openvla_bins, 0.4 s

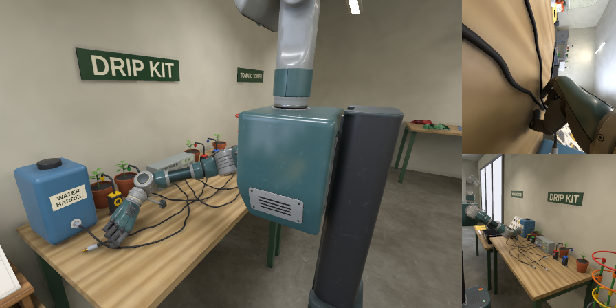R -402 292 724, -67 74 -3, 36 29 -88, 15, tips 17 26 106, 17 68 107, 6 44 74, -10 41 66, -22 39 60. Base. Camera 513, 2 -95 -31

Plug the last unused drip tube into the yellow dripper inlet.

117 129 120 128 128 128 42 128 128 128 128 128 128 128 128 128 128 128 128 128 128 128 128 128 128
